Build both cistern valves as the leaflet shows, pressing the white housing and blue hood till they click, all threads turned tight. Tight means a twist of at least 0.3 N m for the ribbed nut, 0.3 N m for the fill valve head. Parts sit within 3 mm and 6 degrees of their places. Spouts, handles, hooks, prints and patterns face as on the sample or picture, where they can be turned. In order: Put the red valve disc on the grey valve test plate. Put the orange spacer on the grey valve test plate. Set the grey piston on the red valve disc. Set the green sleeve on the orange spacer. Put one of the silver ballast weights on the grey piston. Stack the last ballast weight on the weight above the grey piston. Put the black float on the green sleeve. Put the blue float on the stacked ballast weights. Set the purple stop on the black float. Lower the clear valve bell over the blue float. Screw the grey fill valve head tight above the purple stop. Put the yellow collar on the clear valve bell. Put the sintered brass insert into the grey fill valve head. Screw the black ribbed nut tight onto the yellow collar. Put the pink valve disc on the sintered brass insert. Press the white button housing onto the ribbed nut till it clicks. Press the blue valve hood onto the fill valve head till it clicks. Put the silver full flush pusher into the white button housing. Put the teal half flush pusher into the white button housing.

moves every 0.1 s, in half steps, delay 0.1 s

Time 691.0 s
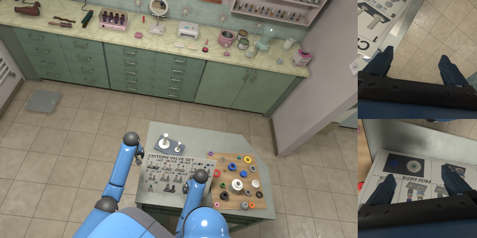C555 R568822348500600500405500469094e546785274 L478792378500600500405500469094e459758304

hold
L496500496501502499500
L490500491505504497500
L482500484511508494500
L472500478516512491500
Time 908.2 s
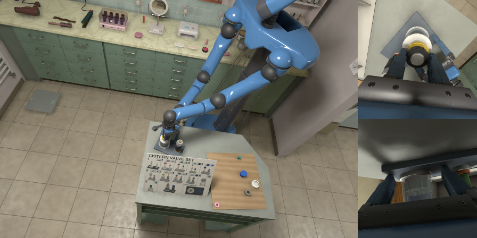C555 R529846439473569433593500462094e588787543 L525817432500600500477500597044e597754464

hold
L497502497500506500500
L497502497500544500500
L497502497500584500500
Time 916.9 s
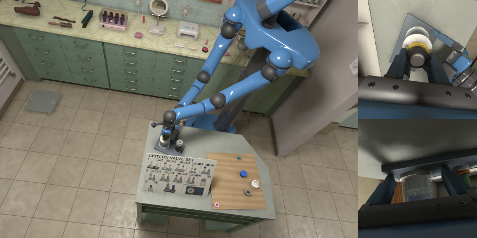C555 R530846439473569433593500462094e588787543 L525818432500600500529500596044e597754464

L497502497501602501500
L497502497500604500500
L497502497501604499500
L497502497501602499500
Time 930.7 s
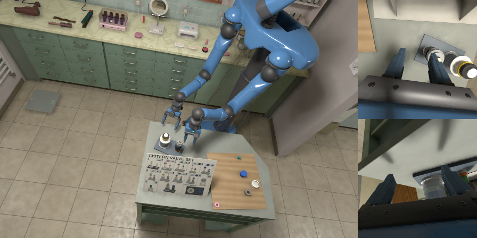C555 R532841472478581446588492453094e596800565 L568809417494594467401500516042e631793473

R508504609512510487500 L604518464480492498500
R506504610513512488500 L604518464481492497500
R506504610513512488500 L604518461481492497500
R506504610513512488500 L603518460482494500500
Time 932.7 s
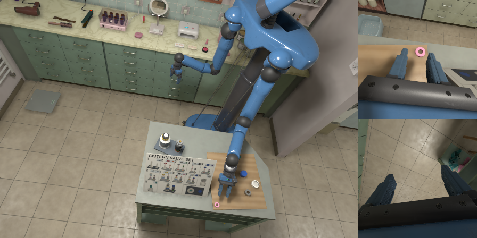C555 R541843591499600497552498415094e618807591 L615832336489567427401500515039e654793454

R503500551510506498500 L473522452
R502500528 L483518474500502500500
R501500511503502500500 L491510489500502500500
L496504499
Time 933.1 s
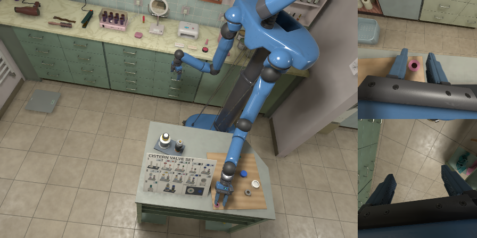C555 R541843597500600500550500413094e618807591 L612836330487567427401500517039e651787446

hold
hold
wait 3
L501498501
L503496503
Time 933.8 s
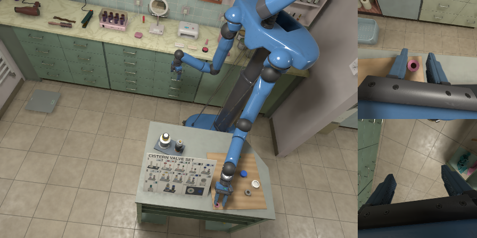C555 R541843596500600500550500414094e618807591 L612836331487567427401500517039e651787447

hold
hold
hold
L499510499
L500522500
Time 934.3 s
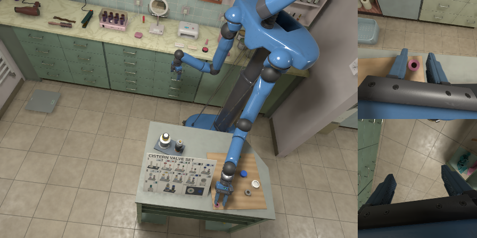C555 R541843597500600500550500414094e618807591 L612837331487567427401500517039e651788447

L500538500
L501548499
L500540500
L501526501
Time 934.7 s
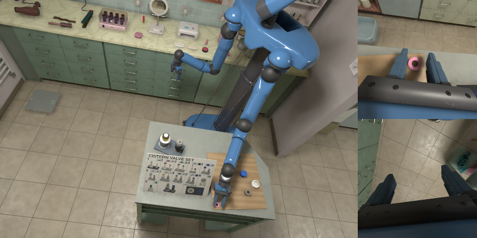C555 R541843597500600500550500414094e618807591 L612845331487567427401500517039e650786445

hold
L501502501
hold
L500500500499500499461
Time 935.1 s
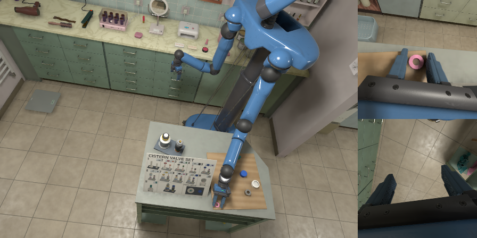C555 R541843597500600500550500414094e618807591 L612847331487567427401500517039e650786444

hold
hold
hold
hold
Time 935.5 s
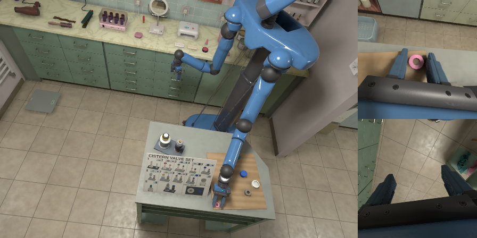C555 R541843596500600500550500414094e618807591 L612847331488567427401501517031e650786444

hold
L500496500
L501488501
L502476507
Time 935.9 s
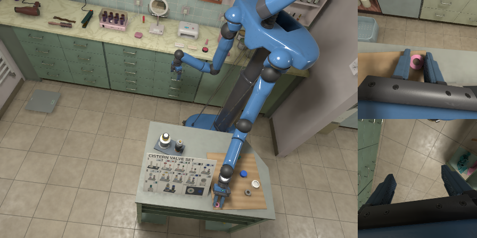C555 R541843596500600500550500414094e618807591 L612846331488567427402501517030e650786445

L511462526
L523452550500498500500
R501500501 L534458573500496500500
L539468588500496500500
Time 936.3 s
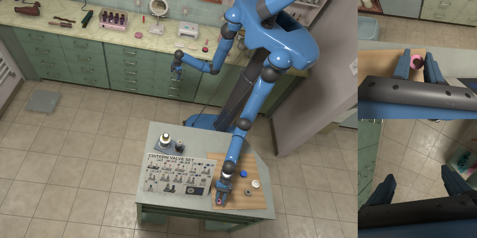C555 R541843596500600500550500414094e618807591 L615838338488567427401500516030e655795457

L541478595500496500500
L542482597500494500500
L541484595
L538484596501496501500
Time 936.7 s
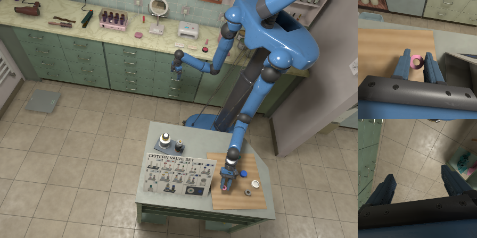C555 R541843597500600500550500414094e618807591 L624833359490567426401500513030e663804478

L525482598501494501500
L506476599501492499500
L477472592501492499500
L452472584500492500500
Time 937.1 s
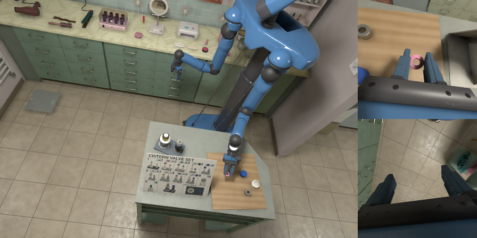C555 R541843597500600500550500413094e618807591 L628828381494567426400500509030e670806493

L435472573500492500500
L423472563500492500500
L415472553500492500500
L411472546500492500500
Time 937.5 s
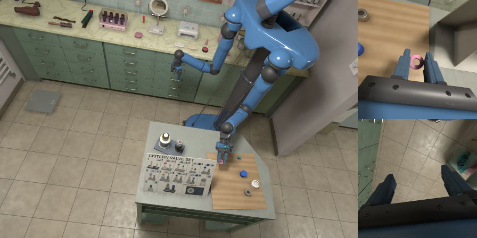C555 R541843597500600500550500414094e618807591 L611821398499567426400500502030e667806493

L407472541501492501500
L406472537501492501500
L404474535500494500500
L404474532500494500500
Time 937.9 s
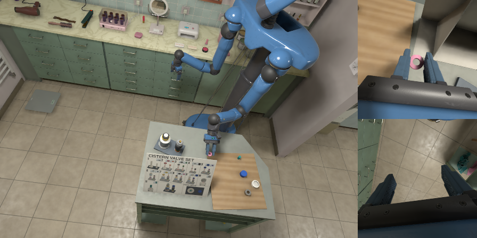C555 R541843596500600500550500414094e618807591 L590815406503567426400500496030e653804487

L404474532500494500500
L406474534500494500500
L407474532500494500500
L407474532500494500500
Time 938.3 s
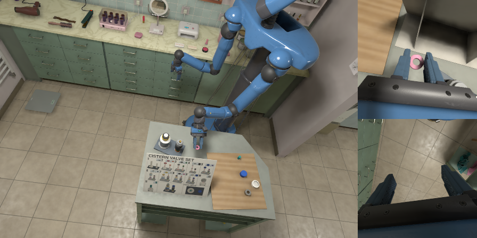C555 R541843597500600500550500414094e618807591 L569809413507567426400500491030e635797484

L411478531500494500500
L422484527500496500500
L442494520500496503500
L460504515
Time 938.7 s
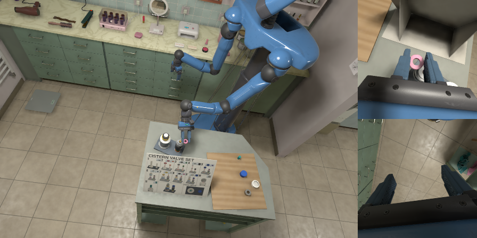C555 R541843597500600500550500414094e618807591 L552806419510567426401500486030e620788483

L481508507500500500500
L493506502
hold
hold
